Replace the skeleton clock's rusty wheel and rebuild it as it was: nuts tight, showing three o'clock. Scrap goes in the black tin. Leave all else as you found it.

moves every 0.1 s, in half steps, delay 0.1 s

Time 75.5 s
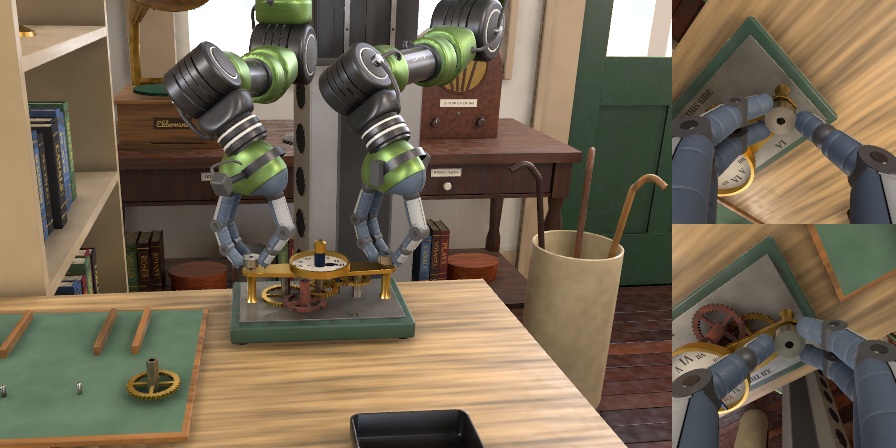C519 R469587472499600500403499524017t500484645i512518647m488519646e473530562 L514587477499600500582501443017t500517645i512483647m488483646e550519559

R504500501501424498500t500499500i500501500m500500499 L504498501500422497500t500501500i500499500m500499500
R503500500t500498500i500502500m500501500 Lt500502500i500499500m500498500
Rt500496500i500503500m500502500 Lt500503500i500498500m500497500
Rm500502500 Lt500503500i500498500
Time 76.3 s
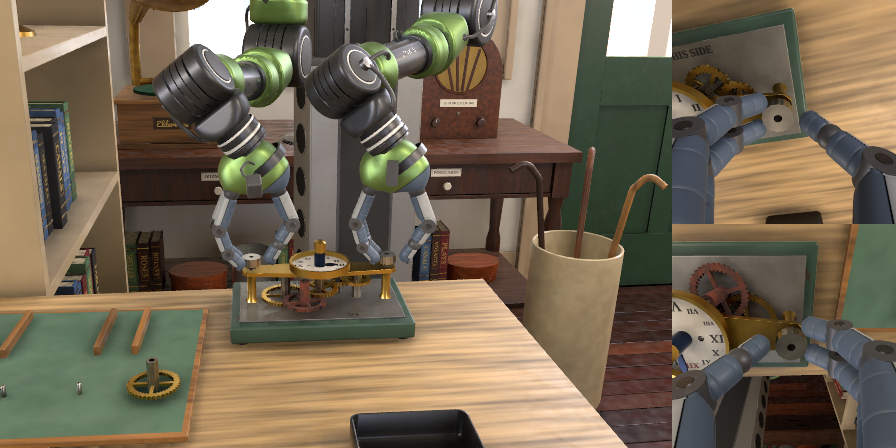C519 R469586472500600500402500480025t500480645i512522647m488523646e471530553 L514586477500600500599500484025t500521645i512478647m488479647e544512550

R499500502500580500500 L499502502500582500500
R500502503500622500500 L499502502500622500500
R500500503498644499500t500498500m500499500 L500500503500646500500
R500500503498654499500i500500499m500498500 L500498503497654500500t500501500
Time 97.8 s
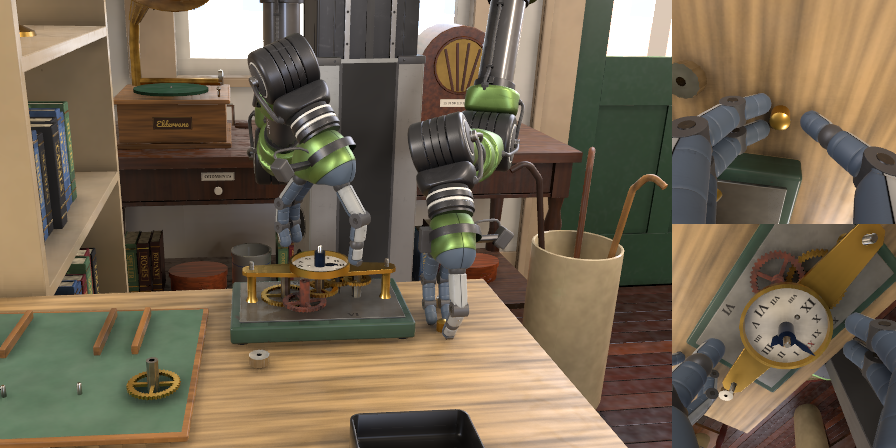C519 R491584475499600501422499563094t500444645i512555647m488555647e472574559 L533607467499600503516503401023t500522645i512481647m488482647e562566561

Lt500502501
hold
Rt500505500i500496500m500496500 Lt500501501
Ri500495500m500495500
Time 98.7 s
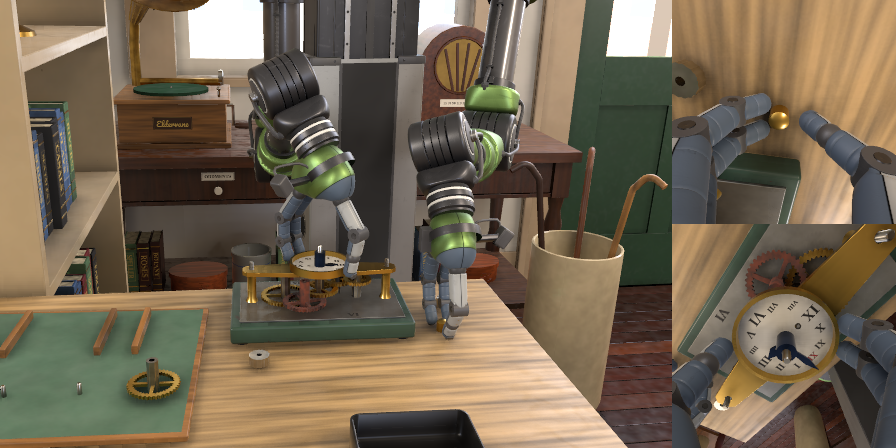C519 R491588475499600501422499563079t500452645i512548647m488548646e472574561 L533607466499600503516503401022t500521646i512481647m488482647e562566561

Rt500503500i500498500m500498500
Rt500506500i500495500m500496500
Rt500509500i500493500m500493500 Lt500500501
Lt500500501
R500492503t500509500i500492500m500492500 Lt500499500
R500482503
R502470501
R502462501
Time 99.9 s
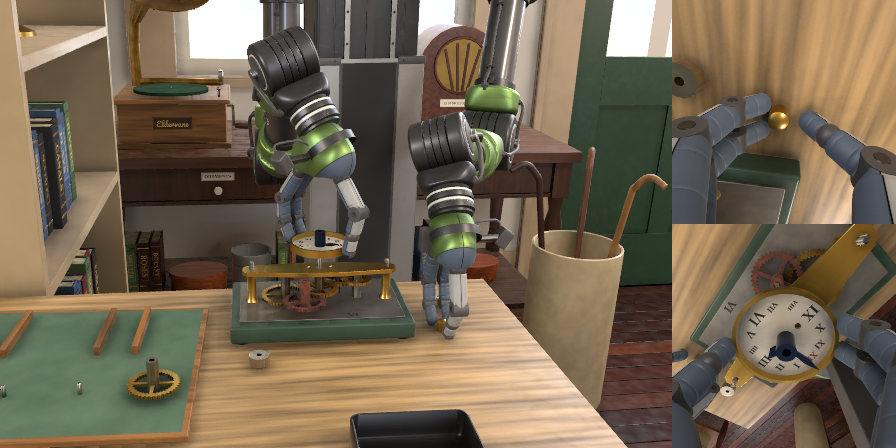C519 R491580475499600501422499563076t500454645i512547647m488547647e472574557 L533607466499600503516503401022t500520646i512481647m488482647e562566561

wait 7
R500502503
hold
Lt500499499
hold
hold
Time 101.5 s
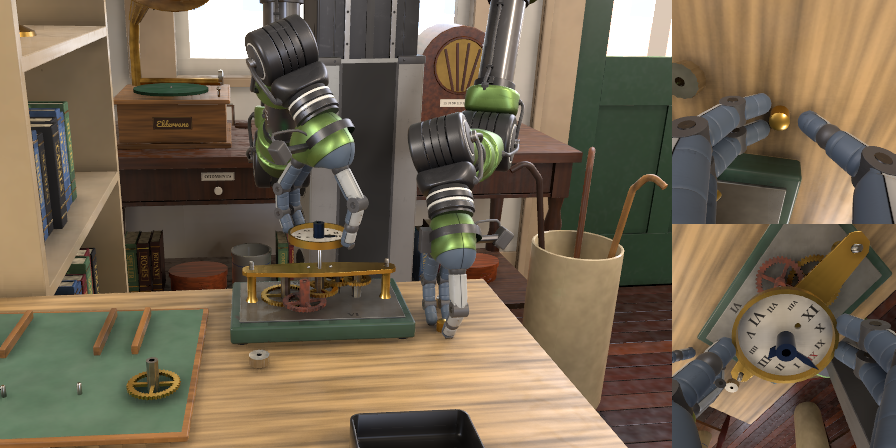C519 R490577472499600501422499563076t500454645i512547647m488547647e473574553 L533607467499600503516503401021t500520645i512481647m488482647e562566561

R479492399 Lt500499501
R476498392
R475498391 Lt500500501
R475500391
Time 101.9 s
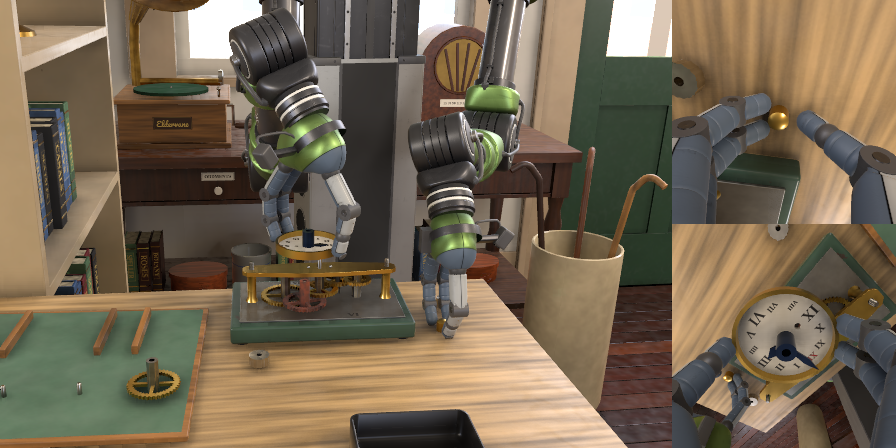C519 R487575457499600501422498563076t500454645i512547647m488547647e473572538 L533607466499600503516503401020t500519645i512481647m488482647e562566561

R476498389 Lt500501500
R478500390
R478506390 Lt500501500
R477516395
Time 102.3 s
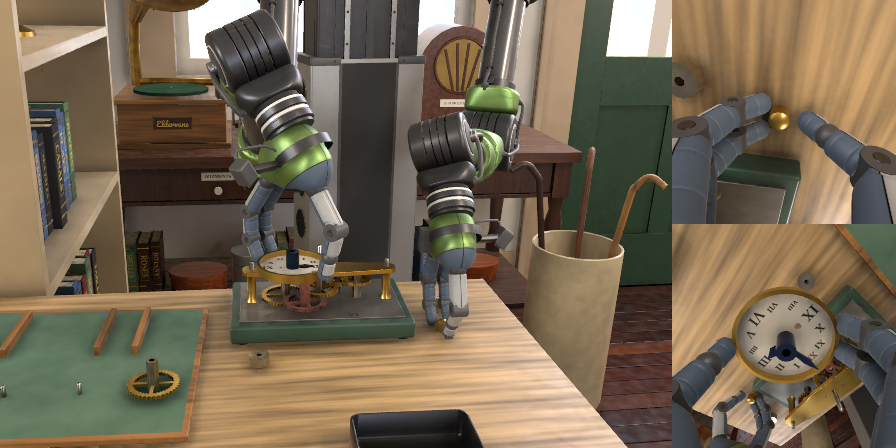C519 R483575439499600501422498562076t500454645i512547647m488547647e472567524 L533607466499600503516503401021t500519645i512481647m488482647e562566561

R479538406
R483562421 Lt500501501
R488586447 Lt500502501
R493602468
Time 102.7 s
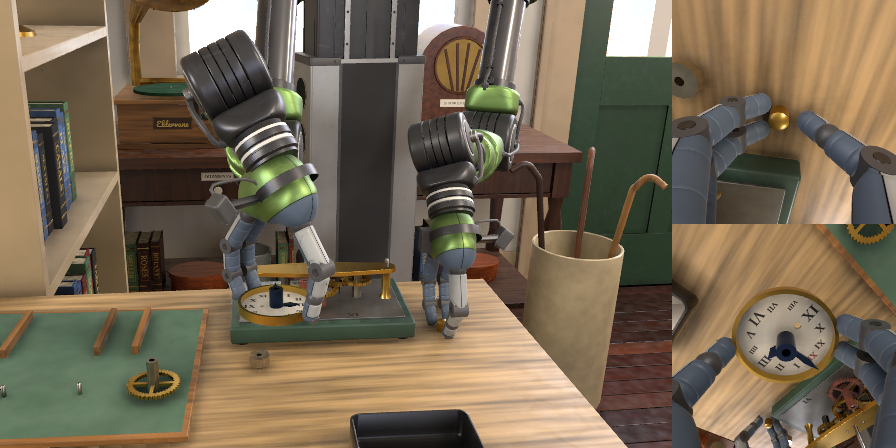C519 R480582423499600501422498562076t500454645i512547647m488547647e470562513 L533607466499600503516503401021t500519645i512481647m488482647e562566562

R497612488
R500612497
R500598503500500500500
R500578503
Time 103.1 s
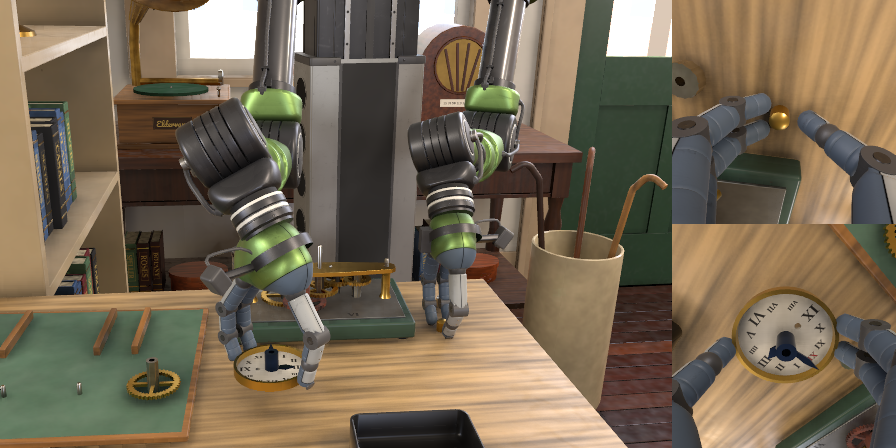C519 R479599420499600501422498563076t500454645i512547647m488547647e470563515 L533607467499600503516503401021t500520645i512481647m488482647e562566562

R500552503
R500530503 Lt500502501
R502514501
hold
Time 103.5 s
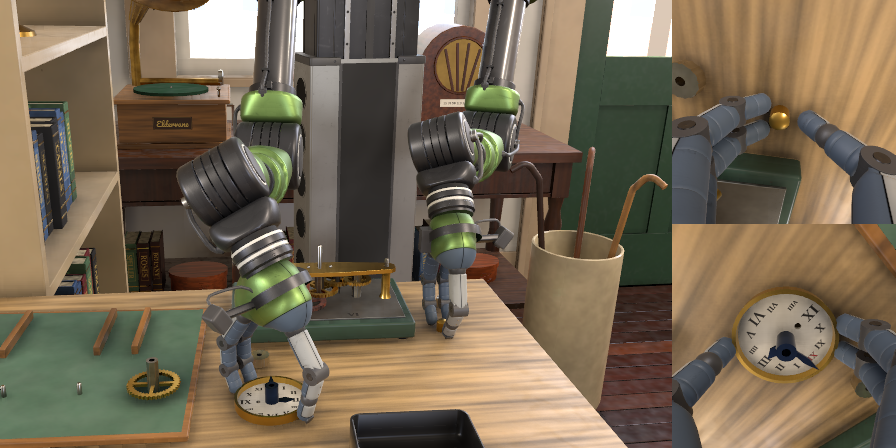C519 R479607421499600501422498562076t500454645i512547647m488547647e470564516 L533607467499600503516503401021t500520646i512481647m488482647e562566562

R502506504
Rt500507500i500494500m500494500
Rt500502500i500498500m500498500
R502504501t500499500i500501500m500501500 Lt500502500
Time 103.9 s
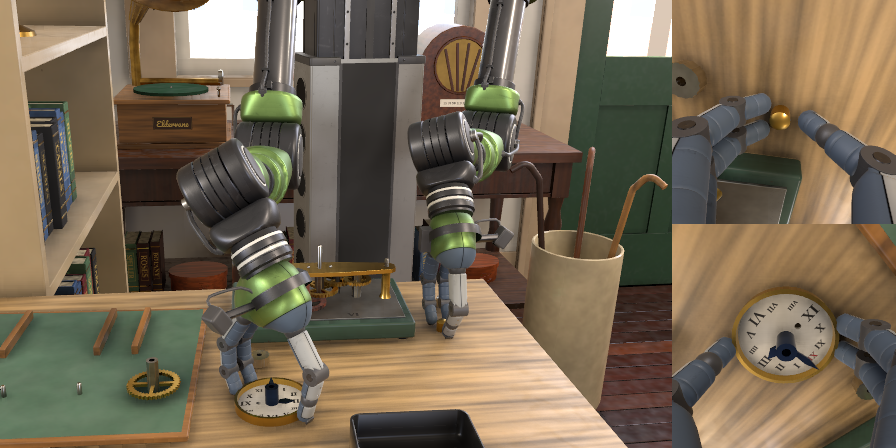C519 R479607421499600501422499563076t500454645i512547647m488547647e470564517 L533607467499600503516503401021t500520646i512481647m488482647e562566561

Rt500498500i500502500m500502500
Rt500496500i500503500m500503500
Rt500495500i500504500m500504500
Rt500490500i500508500m500507500
Rt500489500i500509500m500505500
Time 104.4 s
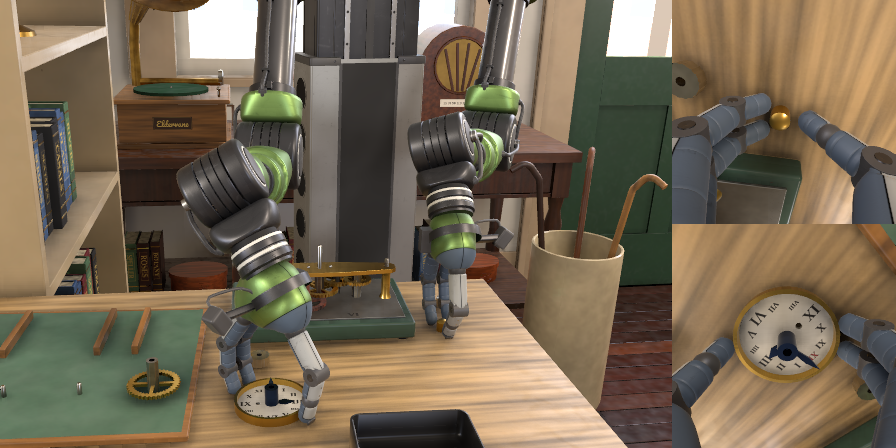C519 R479607420499600501422499562082t500451645i512550647m488550647e470564517 L533607467499600503516503401021t500520645i512481647m488482647e562566561

Rt500491500 Lt500502501
Rt500494500i500505500
Rt500499500i500499500
Rt500504500i500497500m500498500
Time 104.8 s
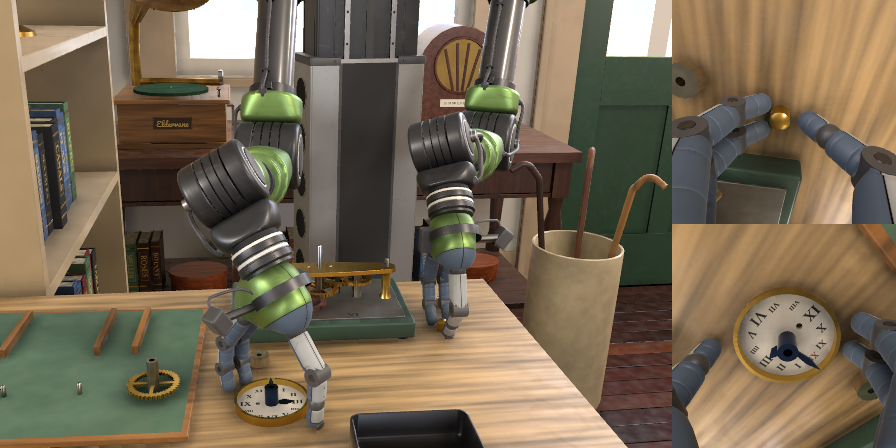C519 R479607420499600501422499562099t500440645i512558647m488555647e470564516 L533607467499600503516503401021t500520645i512481647m488482647e562566561

Rt500509501i500494501m500495501
Rt500511501i500493501m500493501
Rt500510501i500493501
Rt500506500m500497500 Lt500502501
Rt500502500i500498500m500501500
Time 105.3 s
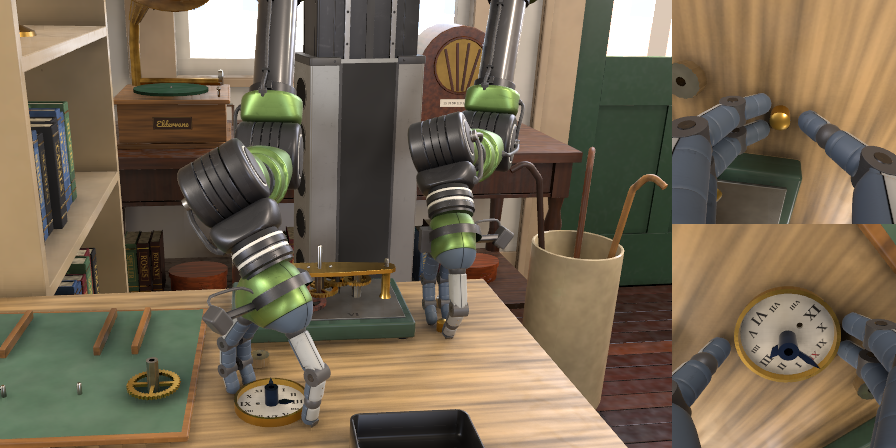C519 R479607420499600501422499562084t500449646i512552648m488549647e470564516 L533607467499600503516503401021t500520645i512481647m488482647e562566561

R499490504t500499500i500500499m500502500 L500490503t500512501i500491500m500491500
R500464503t500497500i500501499m500503499 L500466503t500522500i500485500m500484500
R499426504t500494499i500504499m500505499 L498430503t500523500i500486500
R497388505t500495500 L492396504t500507500
R480376518t500497500 L477378508t500497500
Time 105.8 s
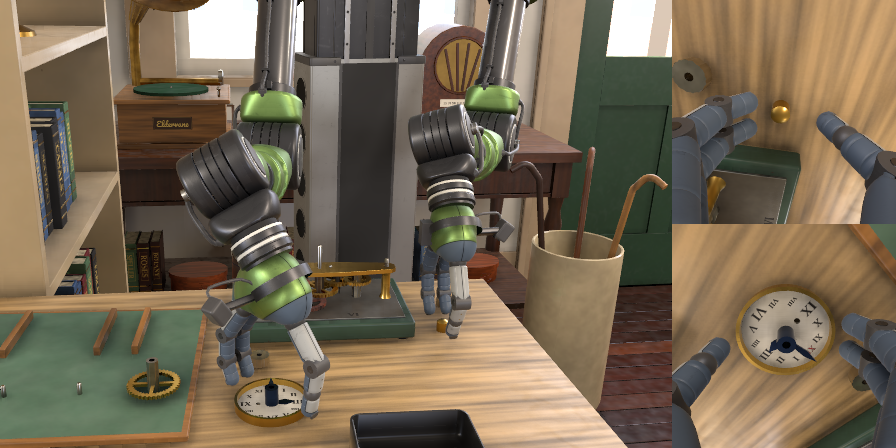C519 R479603420499600501422499562089t500447646i512553647m488552647e470564516 L533603467499600503516503401052t500538646i512470647m488469647e562566561

R451384534 L453376513500502500500
R421414552498500499500 L426394518
R397450564 L398420525500504500500
R397486564 L379450529500504500500
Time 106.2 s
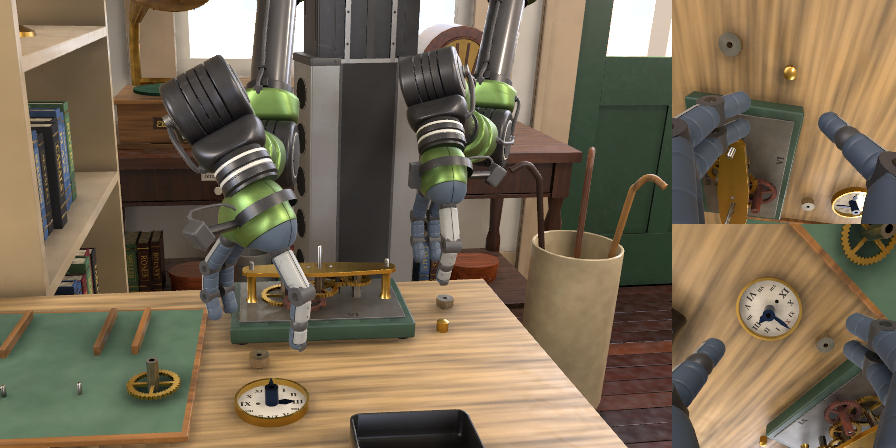C519 R473585424499600501422499563094t500444646i512555646m488555646e468563514 L527584468499600503516503401053t500536646i512466647m488466647e557563556

R418516552 L367474531500506500500
R450528536 L365492531500506500500
R476524520 L365506531500506500500
R491514509500500500500 L387524527
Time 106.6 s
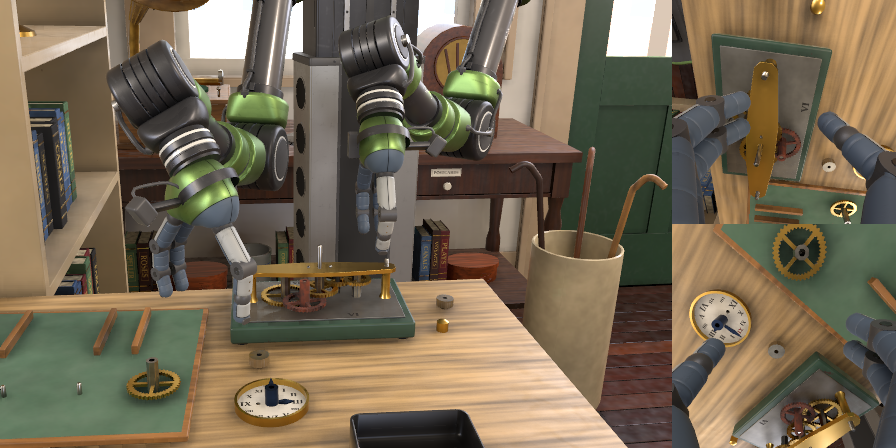C519 R459584433500600500422500563094t500444646i512555646m488555646e463565520 L506577472500600503513503401053t500536646i512466647m488466647e548559553

R498504503 L420542519
L457546511499502502500
L483534507
R503500502
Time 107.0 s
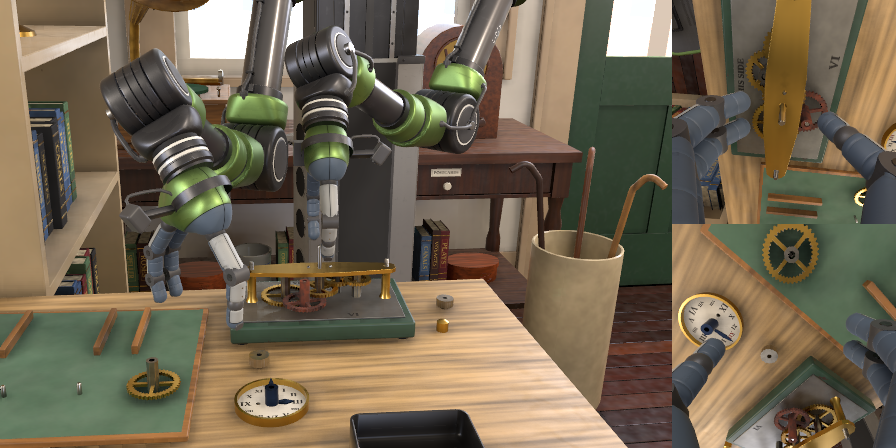C519 R457586433500600500422500562094t500444646i512555646m488555646e463566521 L491582475500600503511503401053t500536646i512466647m488466647e541556554

hold
hold
hold
L500516500
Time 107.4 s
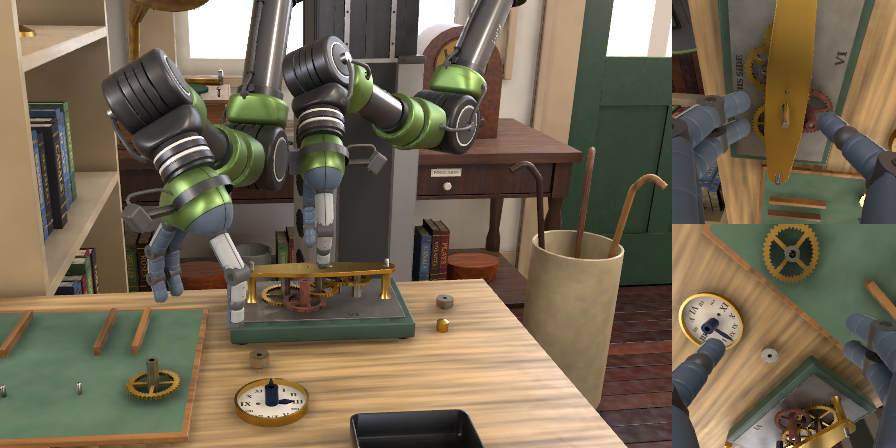C519 R458586433500600500422500563094t500444646i512555646m488555646e463566521 L491584475499600503511503401053t500536646i512466647m488466647e541557554

L500532500
L500540500
L502538501
L500526503
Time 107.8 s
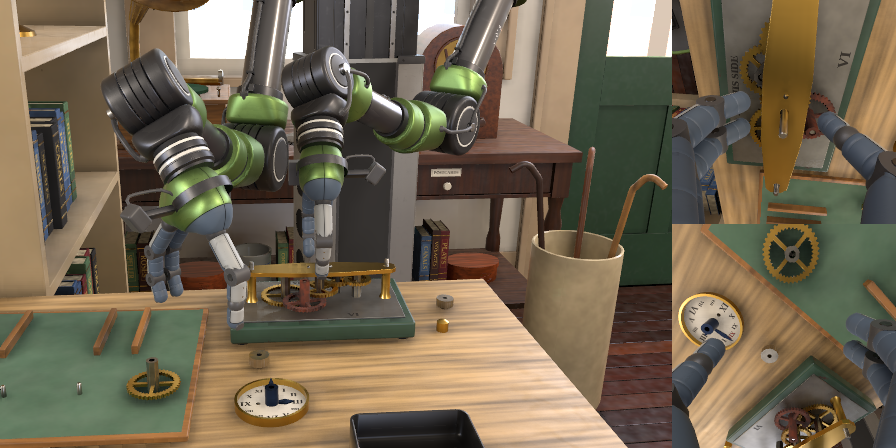C519 R458586433500600500422500563094t500444646i512555646m488555646e463566521 L490589475499600503511503401053t500536646i512466647m488466647e542557555

L502516504
hold
Lt500495500i500505500m500505500
Lt500494500
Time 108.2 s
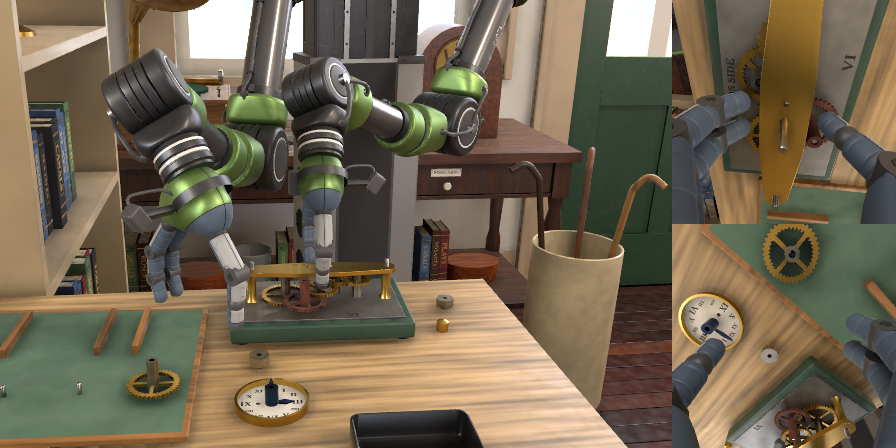C519 R458586433500600500422500563094t500444646i512555646m488555646e463566521 L490591475500600503511503401052t500536646i512466647m488466647e542558556

Lt500494500i500505500m500505500
Lt500494500i500506500m500506500
Lt500494500i500506500m500506500
Lt500494500i500506500m500506500
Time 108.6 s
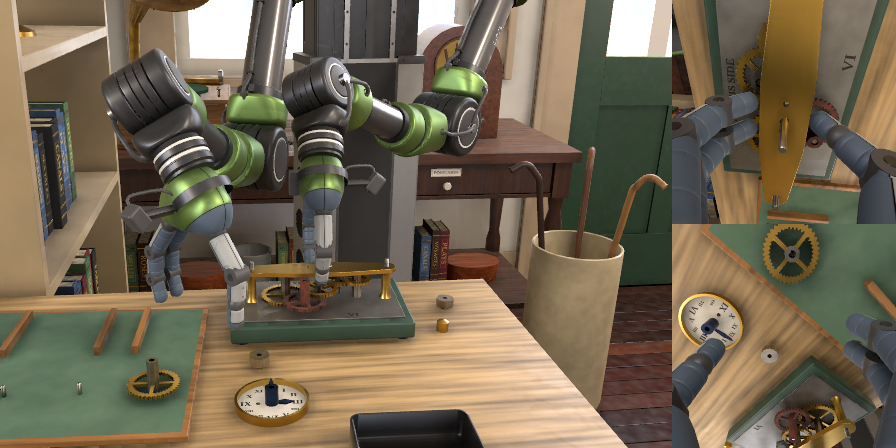C519 R458586433500600500422500563094t500444646i512555646m488555646e463566521 L490591475499600503511503401038t500528646i512473647m488473647e542558556

Lt500499500i500502500m500506500
Lt500494498i500504499m500504499
Lt500487495i500510497m500509497
Lt500479492i500515495m500514495
L502498501t500479492i500516495m500515495
L500488503t500481493m500516495
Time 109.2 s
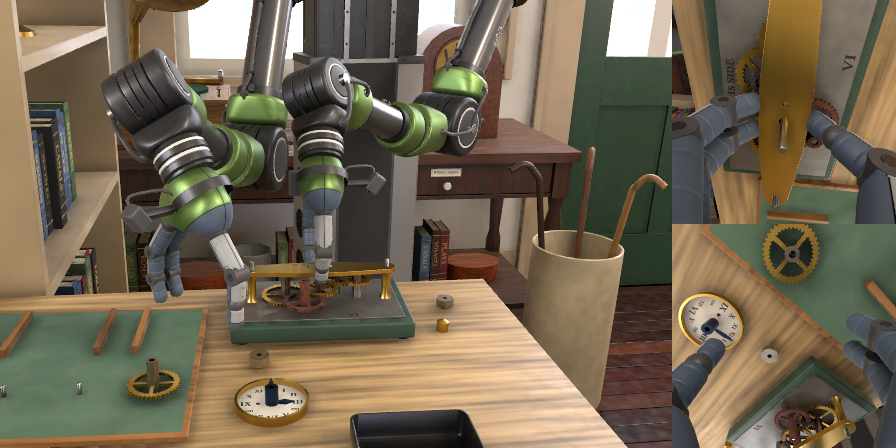C519 R458586433500600500422500563094t500444646i512555646m488555646e463566521 L490591475499600503511503401033t500525645i512475647m488475647e542558556

L500478503
L500462503
L500452503
L500446503
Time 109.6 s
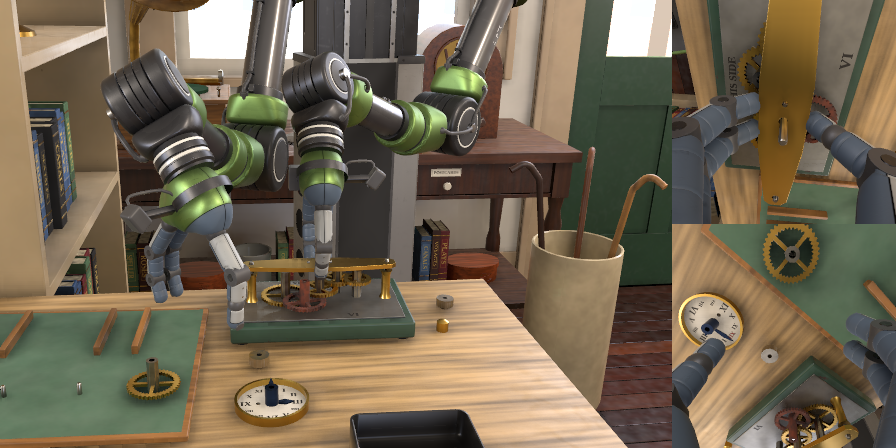C519 R458586433500600500422500563094t500444646i512555646m488555646e463566521 L490589475499600503511503401032t500524645i512475647m488475647e542558555

L500450503
L500462503
hold
hold
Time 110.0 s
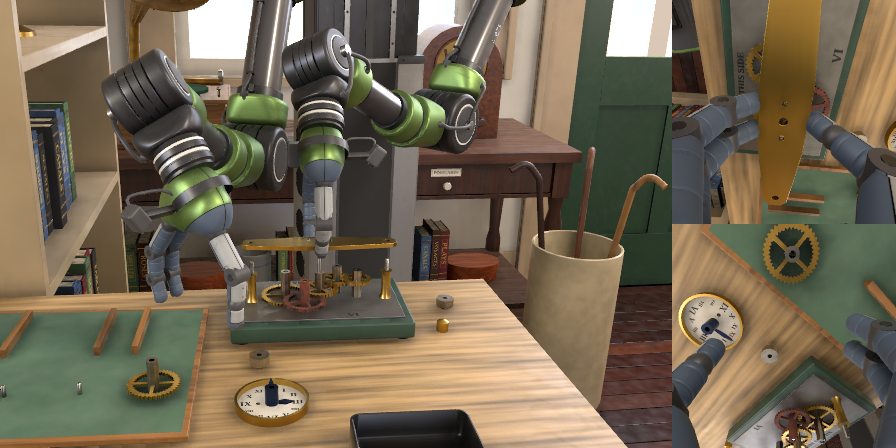C519 R458586433500600500422500563094t500444646i512555646m488555646e463566521 L490581475499600503511503401032t500524645i512475647m488475647e541556554

hold
hold
R504472505t500504500i500495500m500495500 L516484509498502499500
R512448514t500511500i500487500m500487500 L536472518498506499500
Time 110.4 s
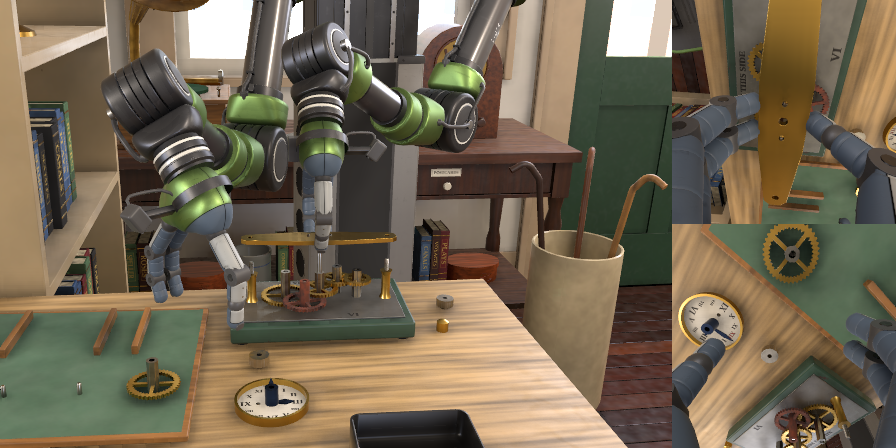C519 R458586433500600500422500563094t500444646i512555646m488555646e463566521 L490580475499600503511503401032t500524645i512475647m488475647e540556553

R536432536499496502500t500511500i500487500 L570470536500512500500
R565436561500494503500t500511500i500488500m500488500 L599480551500516500500
R590456584502492504500t500511500i500488500m500488500 L622492563501520498500
R605476597503492502500t500512500i500488500m500488500 L632498567501522498500
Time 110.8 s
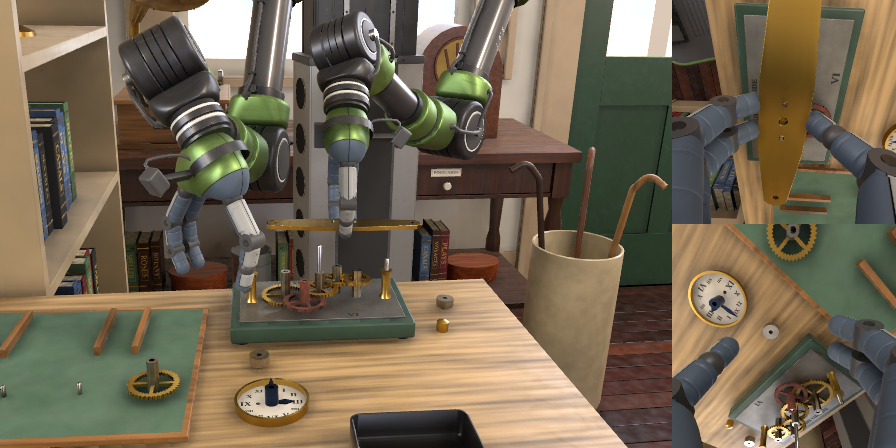C519 R463576439499600500421499561067t500457646i512540646m488541646e464566521 L501576480500600502505502400032t500524645i512475647m488475647e545560557

R610492604503490502500t500512500i500488500m500488500 L633500568501524498500
R610500604503490502500t500512500i500488500m500488500 L630506566501524498500
R610502604505490503500t500512500i500488500m500488500 L616528561501520498500
R610502604505490503500t500513500i500488500m500488500 L599552551501518498500
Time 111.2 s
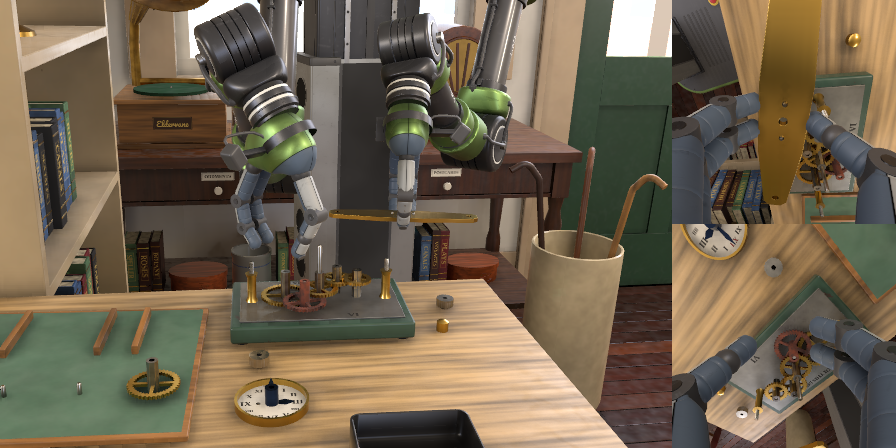C519 R481574454497600501418497557037t500472646i512526646m488526647e470570532 L522577490501600502492502400032t500524645i512475647m488475647e558568567

R611500606503490502500t500502499i500499500m500499500 L568570536
R609506602503492502500t500505498i500496499m500496499 L539572521
R590528587502492501500t500503500i500498500m500498500 L517552510
R567554565t500505499i500497499m500497499
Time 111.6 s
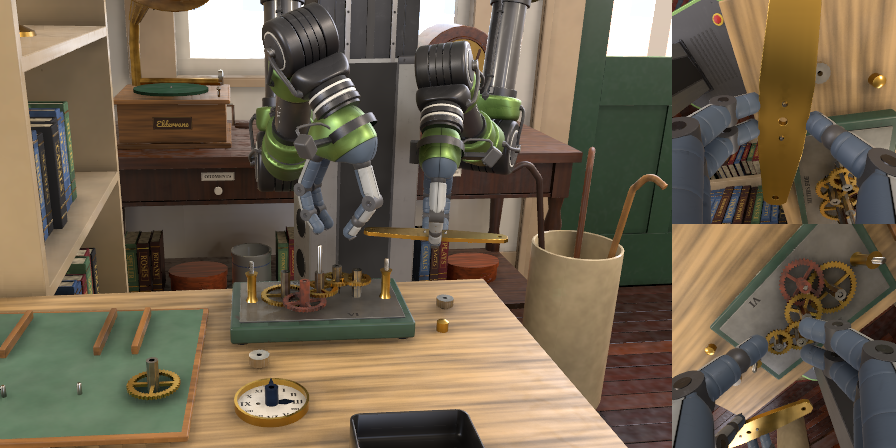C519 R498574471495600502415494553022t500480645i512519646m488519646e474573543 L532587496501600503486503401032t500524645i512475647m488475647e568572579

R538572540t500506499i500496499m500496499 L500510503
R519574521t500502500i500498500m500498500
R507556510i500500501m500500501
R502532504500500500500t500503500i500498500m500498500
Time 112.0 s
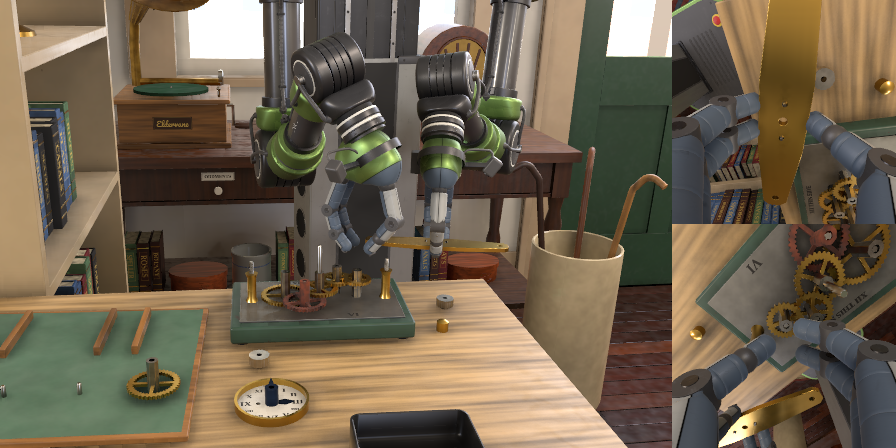C519 R504585477495600503414494551014t500485644i512516646m488516646e473574555 L533589496501600503486503401032t500524645i512475647m488475647e569573581

Rt500499500i500501500m500501500
Rt500503499i500497499m500497499
Rt500499500i500500501m500500501
Rt500503500i500497500m500497500
R500508503t500505499i500496499m500496499
R499522502t500498501i500501500m500501500
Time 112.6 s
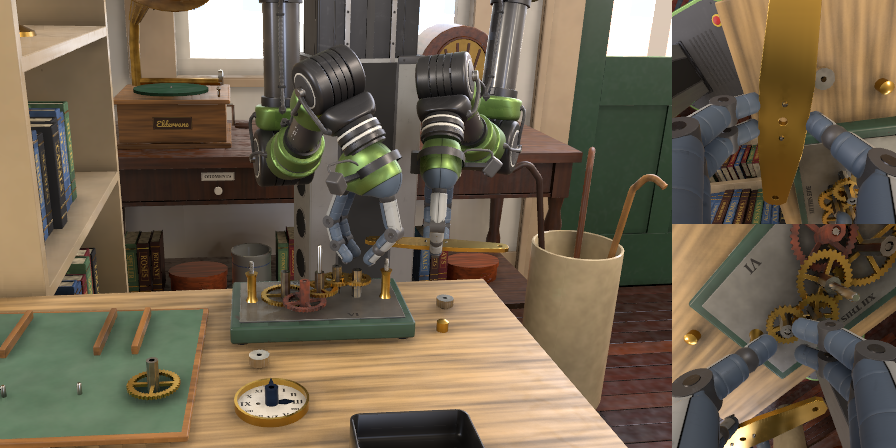C519 R504587477494600503414494551012t500486644i512515646m488515646e473574557 L533589496501600503486503401032t500524645i512475647m488475647e569573581

R499532502i500501501m500501501
R499534502i500502501
R500526503
R500516503
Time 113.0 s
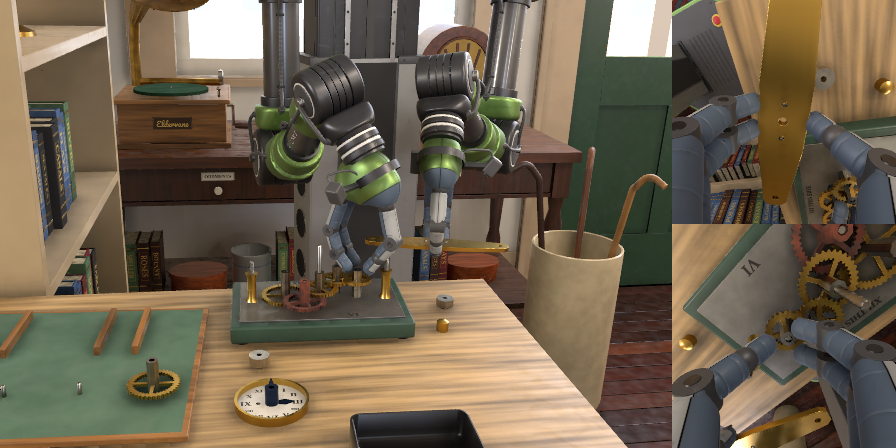C519 R504591477495600503414494551013t500485645i512514647m488515647e472574559 L533589496501600503486503401032t500524645i512475647m488475647e569573581

hold
hold
Rt500504500i500495500m500494500 Lt500482494i500517494m500516494
hold
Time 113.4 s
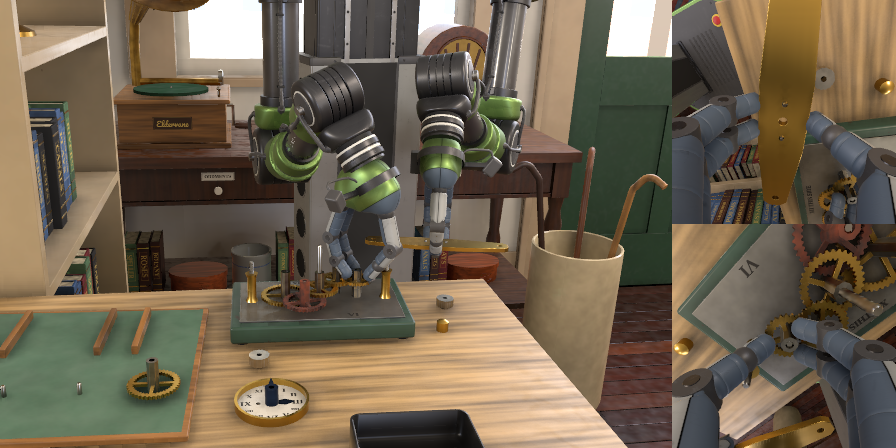C519 R504593477494600503414494551013t500484645i512514647m488515647e472574560 L533589496501600503486503401032t500524645i512475647m488475647e569573581

Rt500502500i500495500m500494500
Ri500499500m500498499
Rt500505498i500497499m500496498
Rt500507497i500496498m500494497
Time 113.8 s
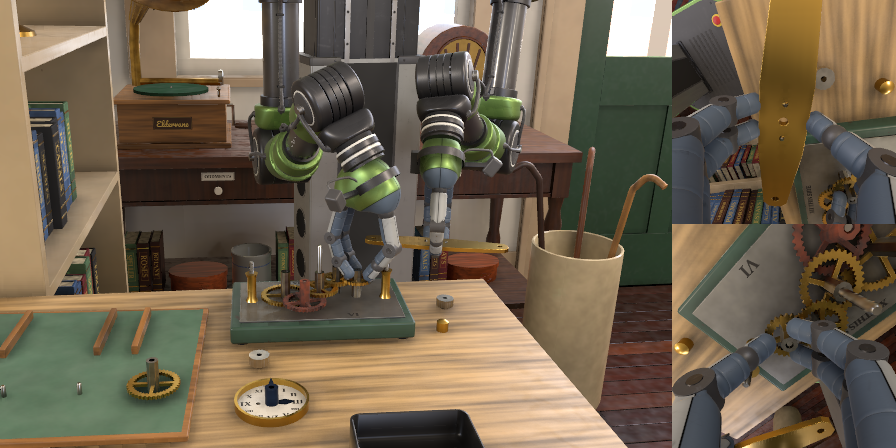C519 R504593477495600503414494551009t500485646i512511647m488511648e472574560 L533589496501600503486503401032t500525645i512475647m488475646e569573581

R500498503
R500490503
R500474503
R500458503
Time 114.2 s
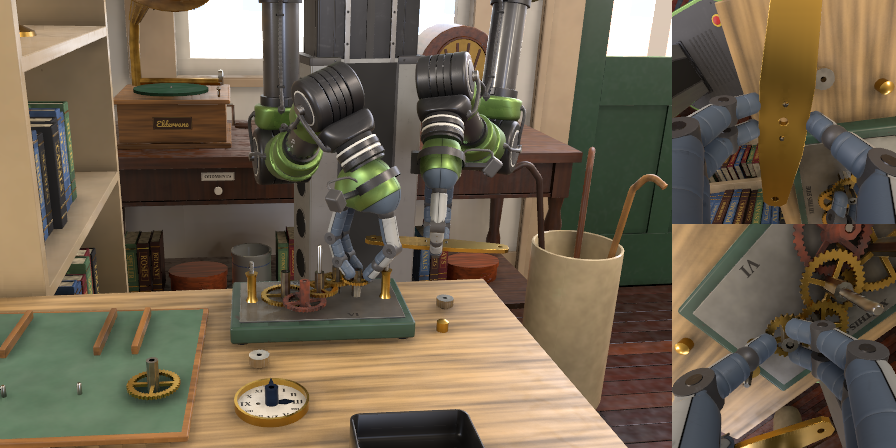C519 R504593477495600503414494551008t500485646i512510646m488510647e472574560 L533589496501600503486503401032t500525645i512475647m488475646e569573581

R500448503
R500446503
R500456503
hold
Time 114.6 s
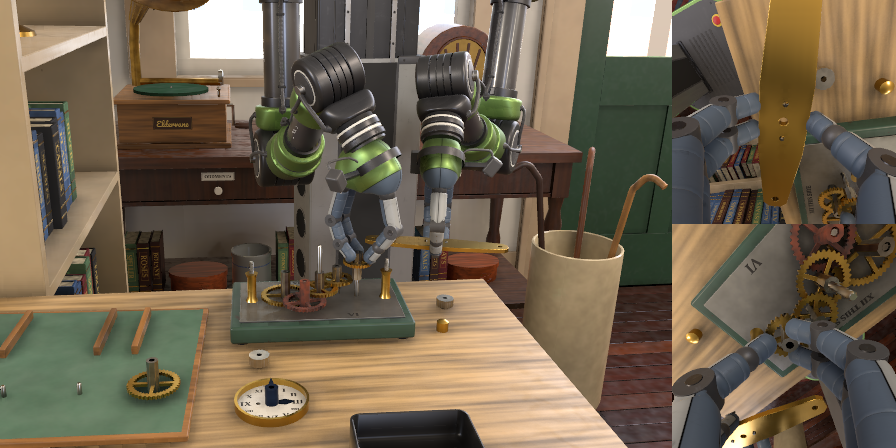C519 R505585477495600503414494551008t500485646i512510646m488510647e473574556 L533589496501600503486503401032t500525645i512475647m488475646e569573581

hold
hold
hold
hold
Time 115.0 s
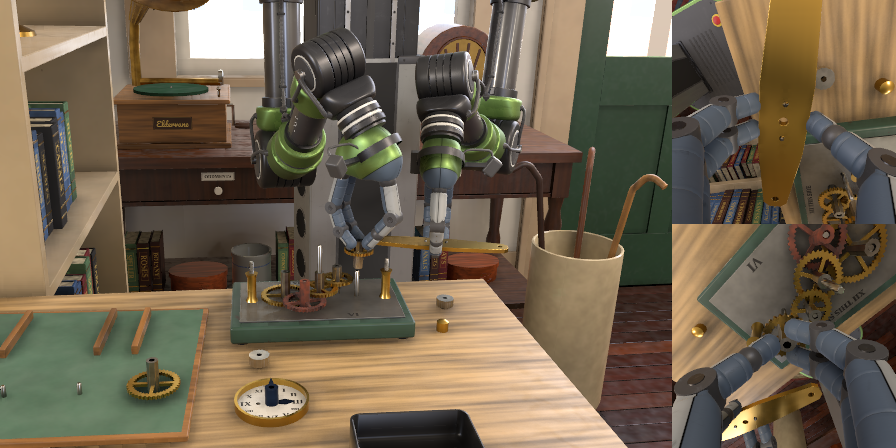C519 R504582477495600503414494551003t500489644i512509646m488508646e474574554 L533589496501600503486503401032t500525645i512475647m488475646e569573581

R498484489
R498472472
R497472436
R494484405500500497500
R492494381
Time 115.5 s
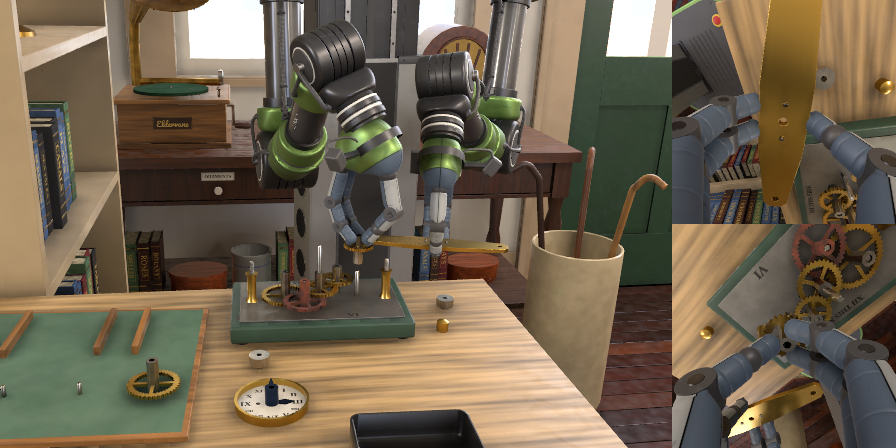C519 R504579473495600503414494551003t500489644i512509646m488508646e475574548 L533589496501600503486503401032t500525645i512475647m488475646e569573581

R490498370498500496500
R491498368
R491500368498500496500
R491500368
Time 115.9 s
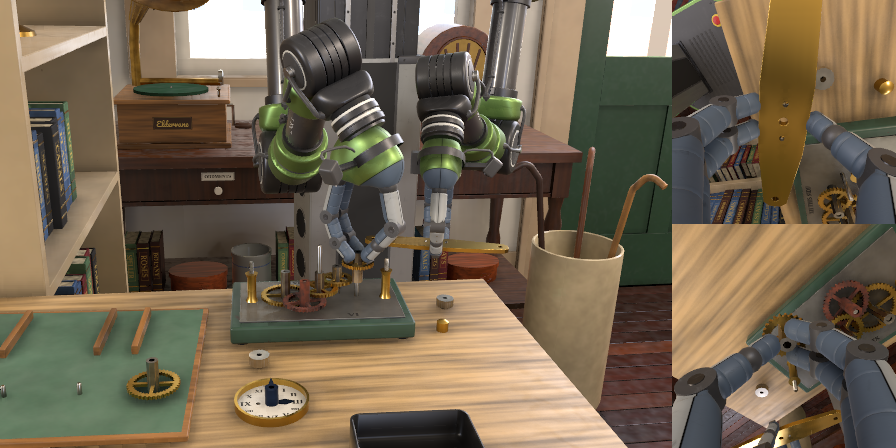C519 R503578453496600503414495551003t500489644i512509646m488508646e477570532 L533589496501600503486503401032t500525645i512475647m488475646e569573581

R493506369498500496500
R492528381
R493556399497500498500
R496586433
